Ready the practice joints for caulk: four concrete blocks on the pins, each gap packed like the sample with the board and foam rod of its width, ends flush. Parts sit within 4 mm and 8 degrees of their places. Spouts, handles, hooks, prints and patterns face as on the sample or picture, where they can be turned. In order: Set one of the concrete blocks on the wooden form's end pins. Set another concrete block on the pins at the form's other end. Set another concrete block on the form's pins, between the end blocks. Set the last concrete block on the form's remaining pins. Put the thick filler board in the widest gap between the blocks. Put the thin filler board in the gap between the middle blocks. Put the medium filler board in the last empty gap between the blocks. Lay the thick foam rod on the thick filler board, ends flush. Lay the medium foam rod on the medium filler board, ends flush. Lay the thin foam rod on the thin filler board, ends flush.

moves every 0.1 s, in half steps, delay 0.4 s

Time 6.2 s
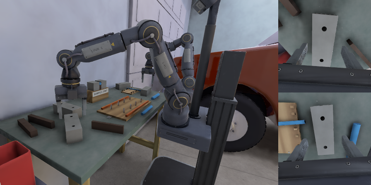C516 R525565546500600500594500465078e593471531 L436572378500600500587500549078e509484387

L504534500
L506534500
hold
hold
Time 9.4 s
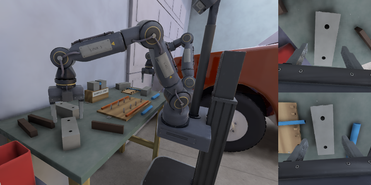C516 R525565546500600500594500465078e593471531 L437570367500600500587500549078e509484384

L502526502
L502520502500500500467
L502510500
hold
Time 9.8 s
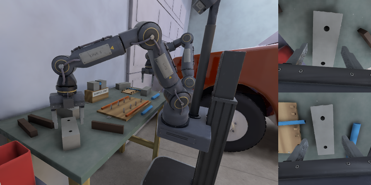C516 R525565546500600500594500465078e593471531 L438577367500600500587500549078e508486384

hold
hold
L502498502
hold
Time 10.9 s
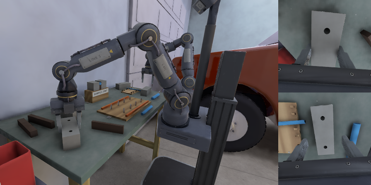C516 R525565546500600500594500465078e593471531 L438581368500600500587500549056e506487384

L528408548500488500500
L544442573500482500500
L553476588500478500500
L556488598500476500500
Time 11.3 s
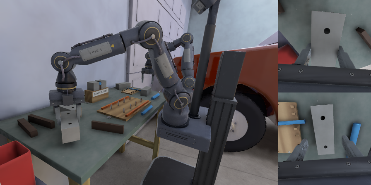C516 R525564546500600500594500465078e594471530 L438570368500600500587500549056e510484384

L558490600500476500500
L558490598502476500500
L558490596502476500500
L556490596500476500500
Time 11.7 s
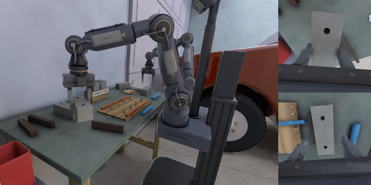C516 R525565546500600500594500465078e593471531 L446559382500600500580500560056e521477388

L556490596500476500500
L556488598502476500500
L556490596502476500500
L551496588500478500500
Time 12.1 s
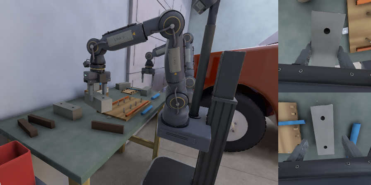C516 R525565546500600500594500465078e593471531 L458558403500600500567500574056e531473389

L544504577500482500500
L528514546500490500500
L511518517502496500500
L502510502
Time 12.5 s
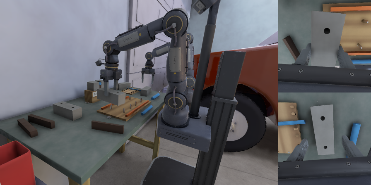C516 R525565546500600500594500465078e593471531 L469558424500600500553500585056e535472389

L500498498500500500500
hold
hold
L502504500
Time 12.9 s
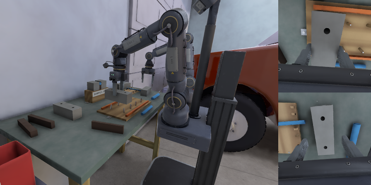C516 R525565546500600500594500465078e593471530 L476562435500600500545500589056e533472390

L502516500
L502524498
L502524498
L502522500
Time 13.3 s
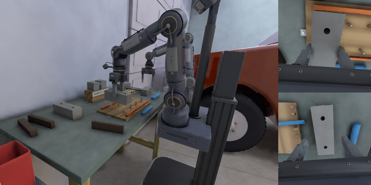C516 R525565546500600500594500465078e593471531 L476562435500600500545500589056e532472390

L502516500
L502516500
L502518500
L502518500
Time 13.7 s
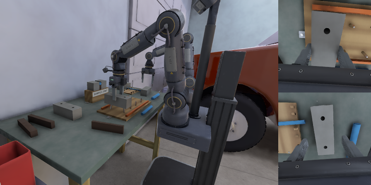C516 R525565546500600500594500465078e593471531 L475568434500600500545500589056e530473391

L502522500500500500510
L502512500500500500504
hold
L502496500
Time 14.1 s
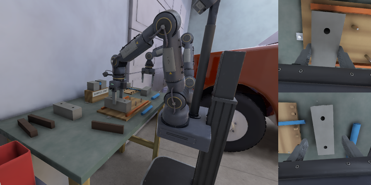C516 R525565546500600500594500465078e593471531 L475574435500600500545500589056e527473393

hold
hold
hold
hold
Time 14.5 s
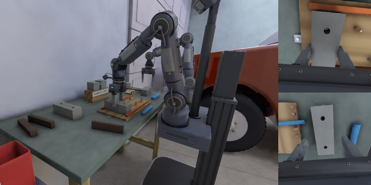C516 R525565546500600500594500465078e593471531 L475578435500600500545500589056e525474394

hold
R500504498 L502486498
R500512498 L502470498
R502522498 L500446498
R502528498500502500500 L490428497500500500518
R500532498 L459434487
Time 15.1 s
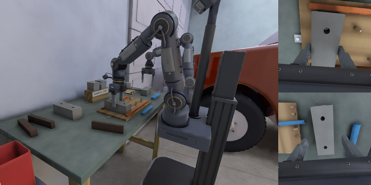C516 R525565546500600500594500465078e593471531 L475577435500600500545500589060e525474394

R500532498 L426458480
R500536500 L404478474
R502536500 L397490472
R502528500 L397496470
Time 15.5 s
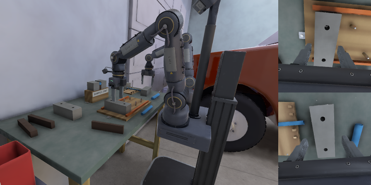C516 R524569546500600500594500465078e591472531 L474566434500600500545500589060e530473391

R502520498500500500467 L399496470
R502512498 L397496470
R502506500 L397496470
L399496472
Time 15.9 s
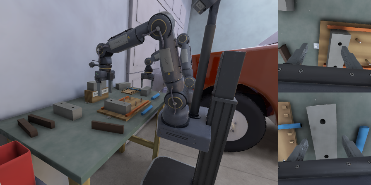C516 R524577546500600500593500464078e586473532 L455561429501600500545500589078e520475395

L399496472
L406502475
L424510480
L453518486
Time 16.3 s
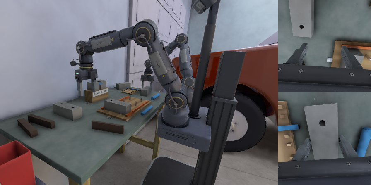C516 R524580546500600500593500464057e584473532 L433560423501600500545500589078e505483399

L483520493
L498512500
hold
hold
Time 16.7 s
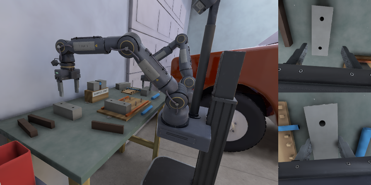C516 R524580546500600500593500464056e584473532 L415561418501600500545499589078e489496404

hold
R502486500
R502470500
R500438500
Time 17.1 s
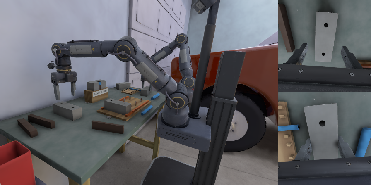C516 R524580546500600500593500464056e584473532 L411564417501600500545500589078e487498404

R500414496502498502500
R495400486502490502500
R490408473500482502500
R485440459498472500500
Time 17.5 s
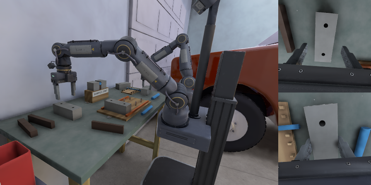C516 R524577546501600500593499464056e586473532 L410564417500600500545500589078e488498404

R482476449500466500500
R480492447500464500500
R482492447500464500500
R482490445500464502500
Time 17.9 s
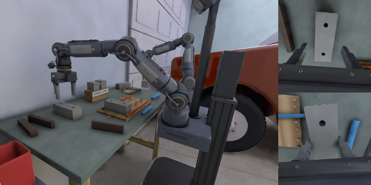C516 R523559542500600500596500473056e594471530 L411564417500600500545500589078e488498404

R482490445500462502500
R482492445500462500500
R480490447500464500500
R482490447500464500500
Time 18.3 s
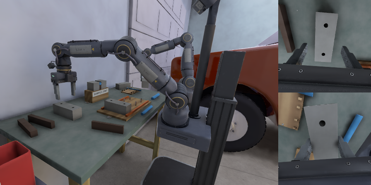C516 R518558530500600500600500500056e592471529 L410564417500600500545500589078e488498404

R482490447500464500500
R482492445498464500500
R482492447498464500500
R484492447500462500500
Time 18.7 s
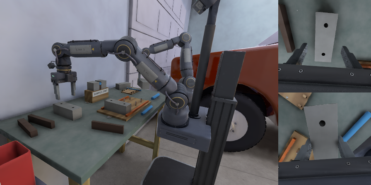C516 R513558519500600500596500528056e587471527 L410564417500600500545500589078e488498404

R482490445500462502500
R482490445500464502500
R482490447500464500500
R482490447500462500500
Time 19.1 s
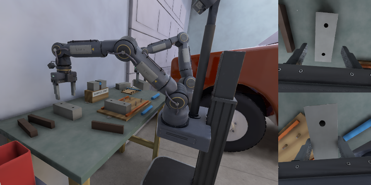C516 R509558507500600500584500554056e581471525 L410564417500600500545500589078e488498404

R482492447500464500500
R484498451500468500500
R487506459500472500500
R494514476498482500500
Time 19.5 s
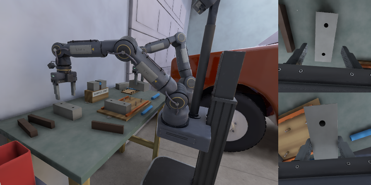C516 R505557495500600500566500575056e575472523 L410564417500600500545500589078e488498404

R499516492
R504508502
R504498502500500502500
R502492500
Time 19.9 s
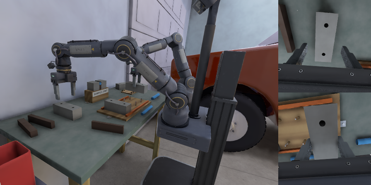C516 R501559485500600500547500588056e567474519 L410564417500600500545500589078e488498404

hold
R502494500
R502504502
R504516502
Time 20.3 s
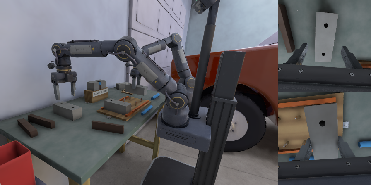C516 R501562485500600500545500589056e566475519 L410564417500600500545500589078e488498404

R504524502
R502524500
R502520500
R502516502
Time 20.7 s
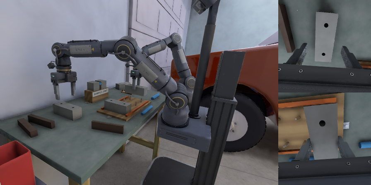C516 R501564485500600500545500589056e565475519 L410564417500600500545500589078e488498404

R502516502500500500500
R504518502
R502518500
R502522500500500500510
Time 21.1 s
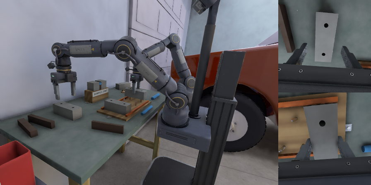C516 R501570485500600500546500589056e563476518 L410564417500600500545500589078e488498404

R502512500500500500504
R502500500
hold
hold
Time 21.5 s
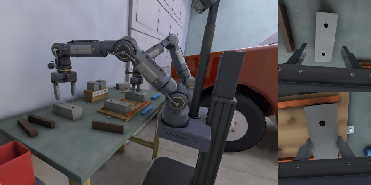C516 R501576485500600500546500589056e560477518 L410564417500600500545500589078e488498404

R504500502
hold
hold
hold
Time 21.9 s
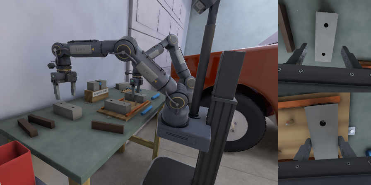C516 R500577485500600500546500589060e559477518 L410564417500600500545500589078e488498404

hold
hold
hold
R504498502
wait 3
R502488500 L504504500
R502472500 L504512500
R502448502 L504520500
R499430510500496500518 L504528502
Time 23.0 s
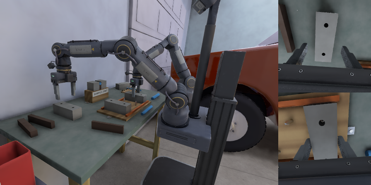C516 R501577485500600500546500589060e559477518 L410564417500600500545500589078e488498404

R491434537500486500500 L504532502
R481454566500476500500 L504534500
R475476584500468500500 L502534500
R473490590500464500500 L502534500
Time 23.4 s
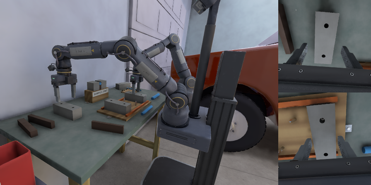C516 R501569485500600500545500589060e562476518 L411568417500600500545500589078e487498404

R471496593500464500500 L502528502
R471498593500464500500 L504522502500500502467
R471498595502464500500 L502512500
R471498595502464502500 L502502500
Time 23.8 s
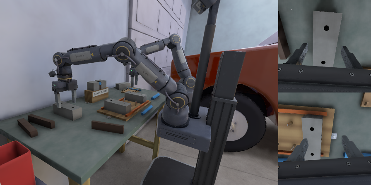C516 R496561500500600500527500596078e566476524 L411576417500600500545500589078e486500403

R471496595500464502500
R471496595500464500500
R471496595500464500500
R471498595500462502500 L502498500
